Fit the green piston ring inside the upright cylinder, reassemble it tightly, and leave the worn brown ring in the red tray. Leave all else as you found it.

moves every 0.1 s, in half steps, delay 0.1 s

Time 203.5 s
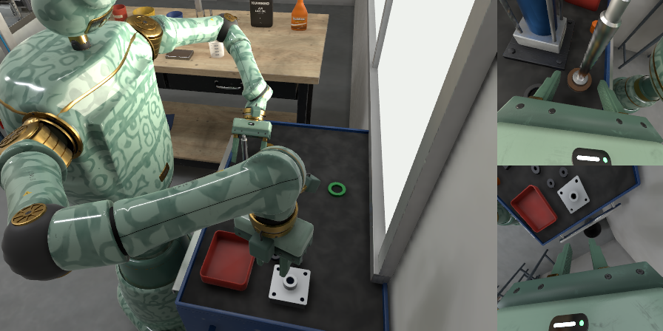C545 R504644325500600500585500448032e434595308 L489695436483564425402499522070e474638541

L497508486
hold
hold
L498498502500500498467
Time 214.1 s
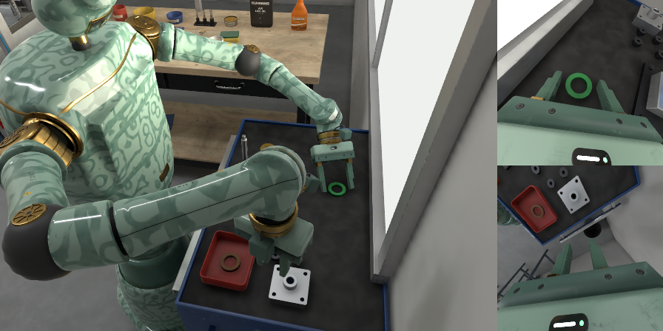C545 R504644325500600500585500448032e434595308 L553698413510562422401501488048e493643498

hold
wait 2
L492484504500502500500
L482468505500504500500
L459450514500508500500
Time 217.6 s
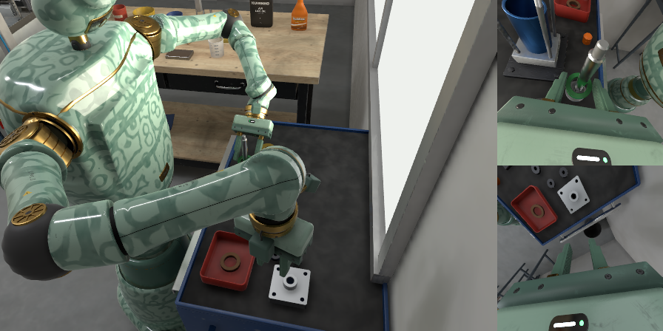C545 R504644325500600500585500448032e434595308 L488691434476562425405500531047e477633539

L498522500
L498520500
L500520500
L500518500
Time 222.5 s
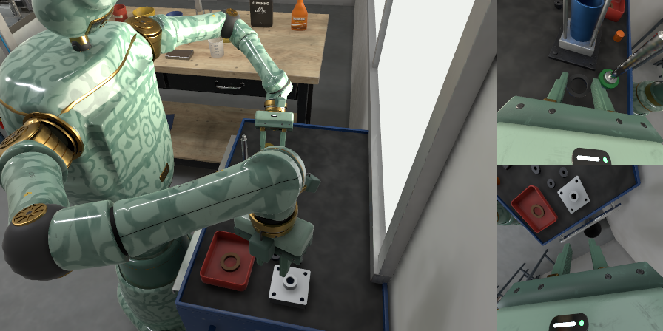C545 R504643325500600500585500448032e434595308 L508684441487562423401500517044e476630541

L474378491500512500500
L457384484500512502500
L441394477498512502500
L429426472498512500500
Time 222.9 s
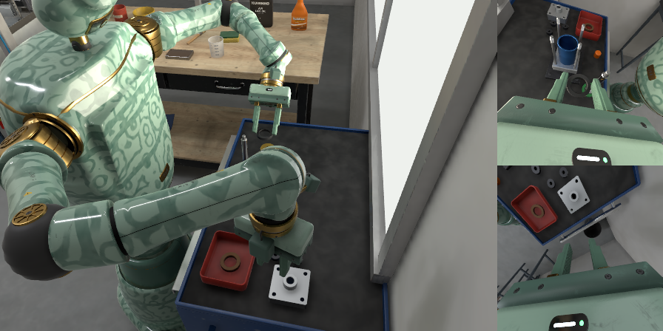C545 R504644325500600500585500448032e434595308 L500661438481562424403500525044e476621543

L427462474500510500500e502476498
L447498481500508502500
L470518490
L490520495
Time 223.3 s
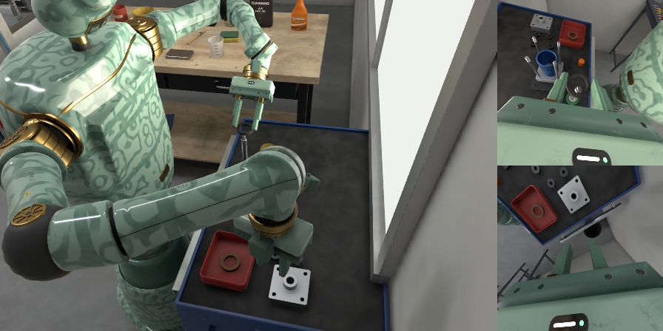C545 R504644325500600500585500448032e434596308 L489658434476562425405500530044e476618543

hold
hold
hold
L498500502
L498506504
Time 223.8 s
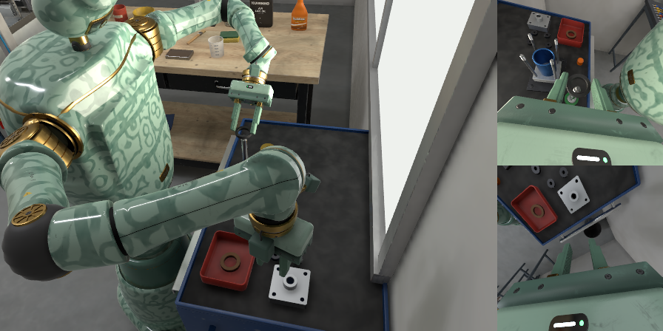C545 R504643325500600500585500448032e434595308 L488659434476562425405500530044e476619543

L498518504
L500534502
L500558500
L500576500
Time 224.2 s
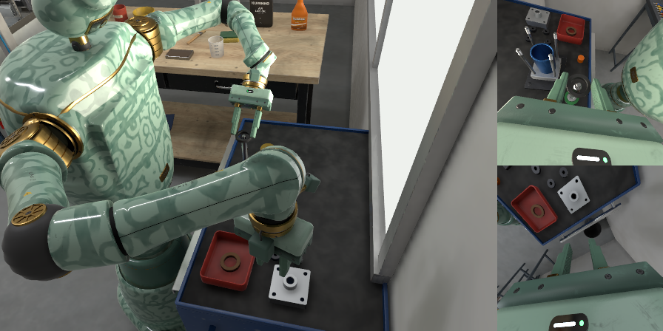C545 R504643325500600500585500448032e434595308 L488667434476562425405500530044e476622542

L500586500
L500586502500500498500
L498580502
L500568500
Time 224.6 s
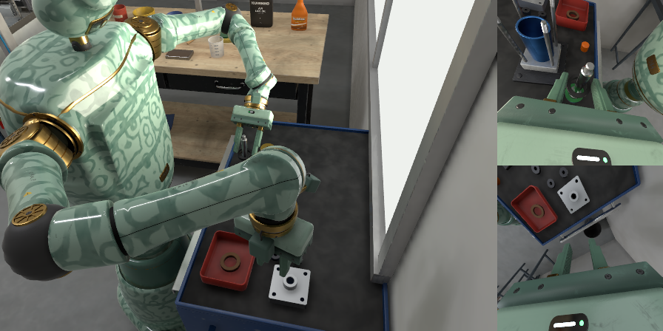C545 R504643325500600500585500448032e434596308 L488684434476561425405500530044e477631541

L500548500
L498530500
L498520502
L500518502
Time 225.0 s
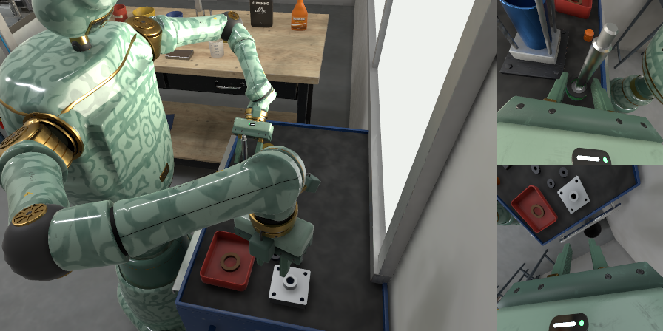C545 R504643325500600500585500448032e434595308 L488692434476562425405500530044e477635539

hold
L500504500
hold
hold
L500500500500500500526
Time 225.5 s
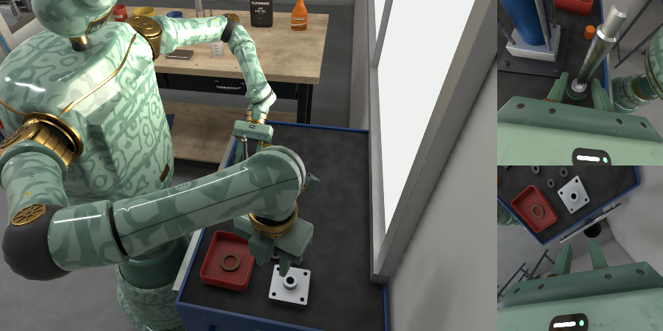C545 R504643325500600500585500448032e434596308 L489694434476562425405500530044e477635539

hold
hold
hold
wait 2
L503488516
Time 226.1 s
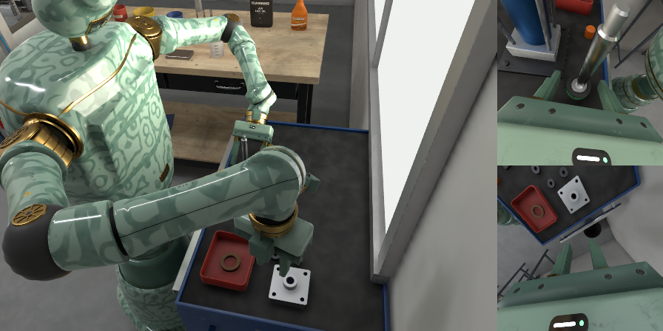C545 R504643325500600500585500448032e434596308 L489694434476562425405500530070e477635539

L510476533500498500500
L527474553494488502500
L542480568488478503500
L556494575482466503500
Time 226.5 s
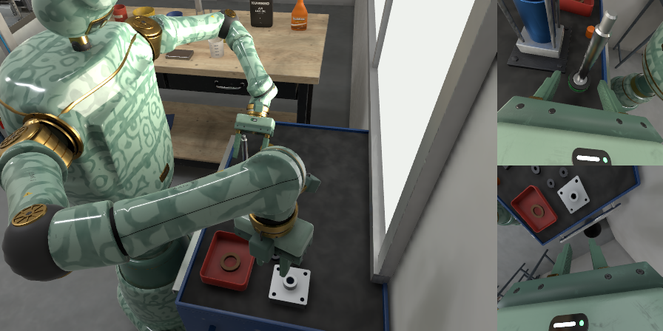C545 R504644325500600500585500448032e434596308 L493690442480559422403500525070e470633547

L564504573480458503500
L553508559482462501500
L538506540488474501500
L519504519494488500500
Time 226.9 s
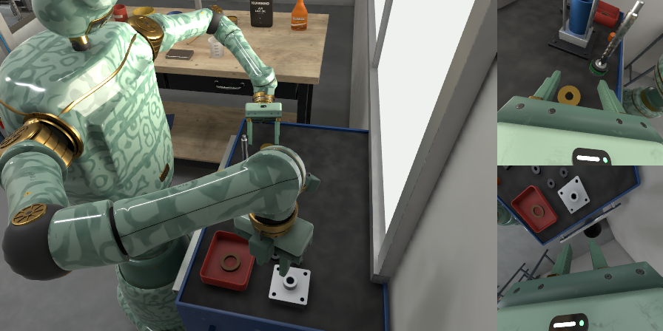C545 R504643325500600500585500448032e434596308 L504690456501549413400500499070e460634554

L506502506498496500500
hold
hold
L500512498
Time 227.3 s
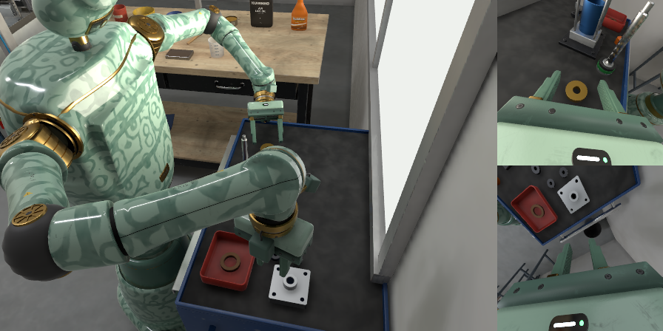C545 R504644325500600500585500448032e434596308 L506691457504547412400500496070e459634554

L500528498
L500534500e497526490
L500530500e492526492
L498520502
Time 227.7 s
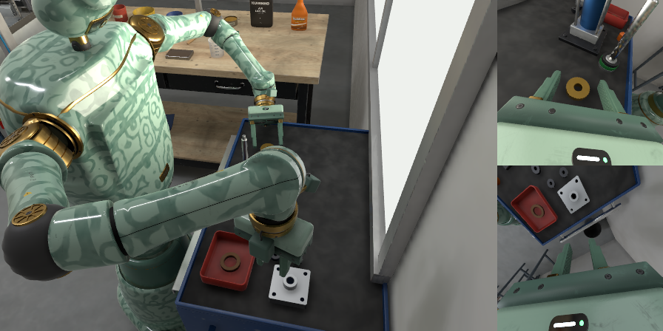C545 R505643325500600500585500448032e434594308 L506696457503547412400500496070e459639553

hold
L500500500
hold
hold
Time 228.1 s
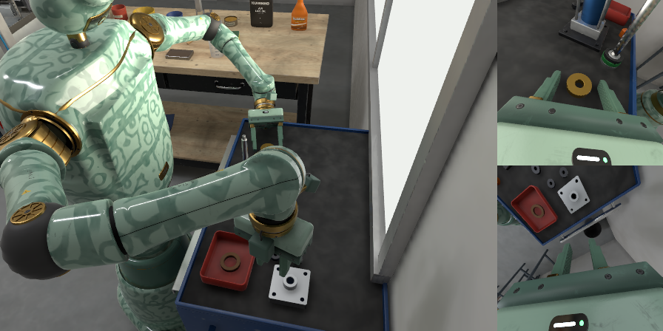C545 R504644325500600500585500448032e434595308 L506698457504547412400500496070e459639552

L498498500500500500466
hold
hold
hold
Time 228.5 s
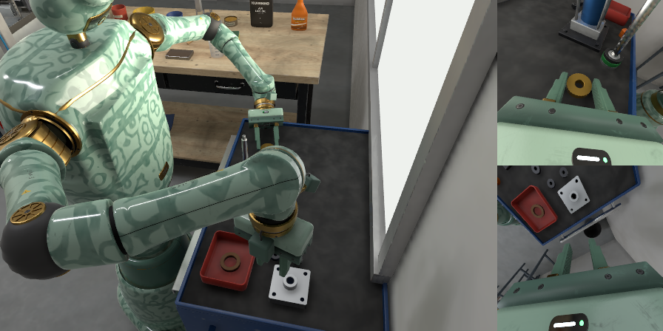C545 R504643325500600500585500448032e434595308 L506698457504547412400500496046e459639552

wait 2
L500482500500502500500
L498458500500504500500
L496428498500508500500
L492402492500512500500
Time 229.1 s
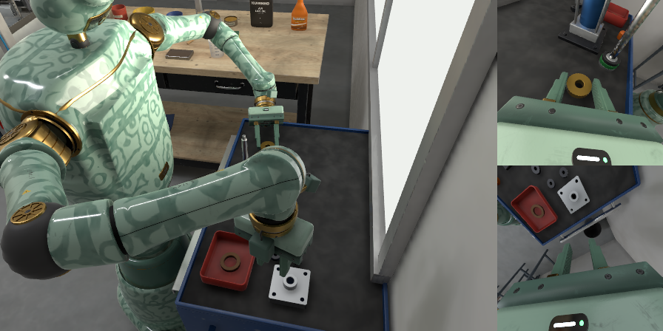C545 R504644325500600500585500448032e434595308 L506692457502547412400500498046e459636554

L487384483498516500500
L477380475498518500500
L464390456498518500500
L453406437500518500500
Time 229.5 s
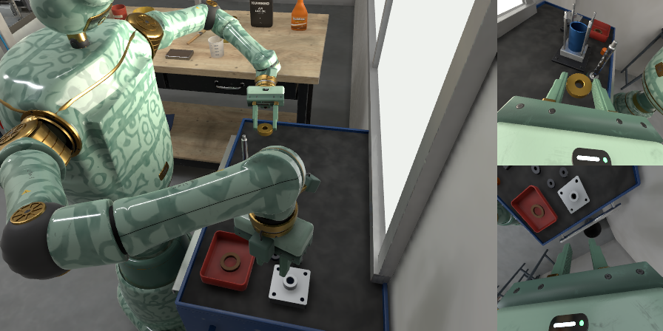C545 R504644325500600500585500448032e434595308 L502669453492547412400500509046e460628555

L446436425500516500500
L444462423498514500500
L455488440498510500500
L472504464498506500500
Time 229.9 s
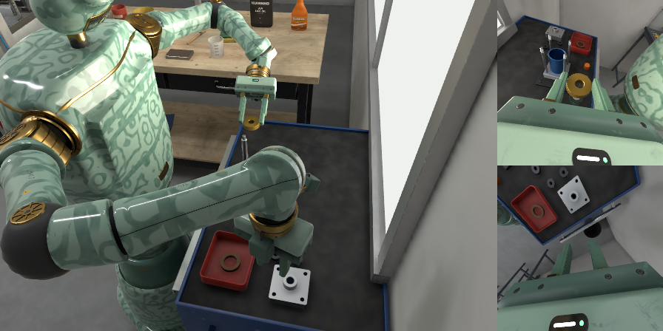C545 R504644325500600500585500448032e434595308 L491658438483547414402500520046e468629549

L487508485500504500500
hold
L500500500500500500500
L500498500
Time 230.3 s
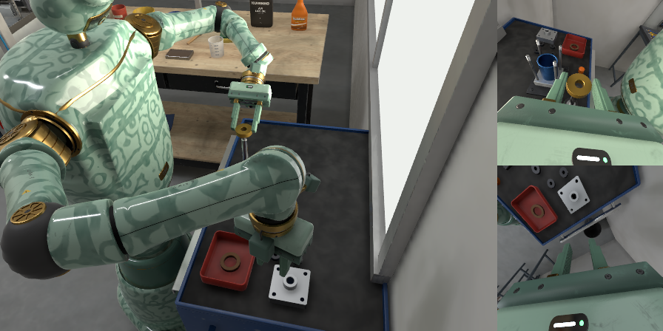C545 R504643325500600500585500448032e434595308 L489659435481547414402500522046e469630548

hold
L498500498
L496502496
L496506496
L498510500
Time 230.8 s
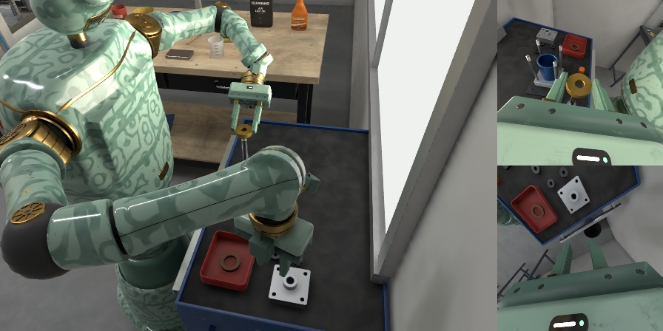C545 R504643325500600500585500448032e434595308 L489659434481547414402500522046e469630547

L500512502
L500510502
L498510500
L498510500
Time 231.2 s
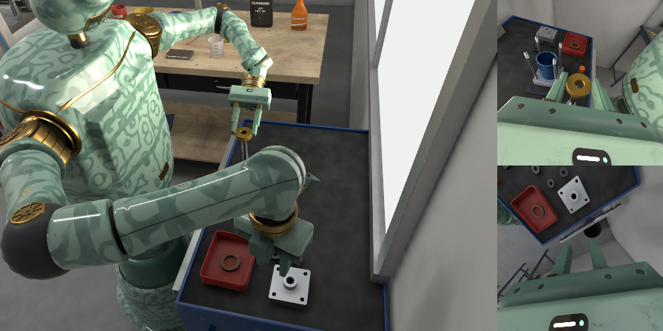C545 R504643325500600500585500448032e434595308 L489662434481547414402500522046e469631547

L498510500
L500510500
L500510500
L500508500
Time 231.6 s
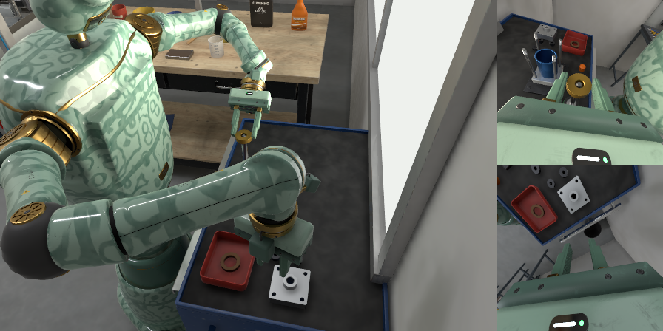C545 R504643325500600500585500448032e434595308 L489664434481547414402500522046e469632547

hold
L500502500
hold
hold
